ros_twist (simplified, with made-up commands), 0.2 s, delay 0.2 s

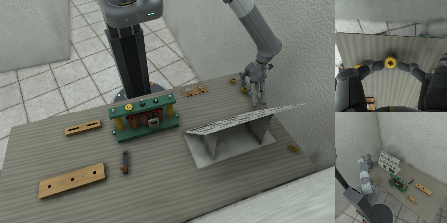R 578 491 30, -1 0 -100, 99 -16 -1, 34, tips 0 -30 158, 30 125 157, 0 27 160, -30 125 157. Base. Camera 976 -217 781, -50 25 -83, 45 89 0

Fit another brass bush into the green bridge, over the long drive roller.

twist: {linear: {x: 0.001, y: 0.001, z: -0.003}, angular: {x: 0.00, y: 0.00, z: 0.00}}
gripper: {position: 0.009}
thumb: {thumb_x: 0.000, thumb_y: -0.003, thumb_z: -0.005}
index: {index_x: 0.000, index_y: -0.027, index_z: 0.027}
middle: {middle_x: 0.000, middle_y: -0.009, middle_z: -0.015}
ring: {ring_x: 0.000, ring_y: -0.034, ring_z: 0.028}
cmd_vel: {linear: {x: 0.000, y: 0.000}, angular: {z: 0.00}}
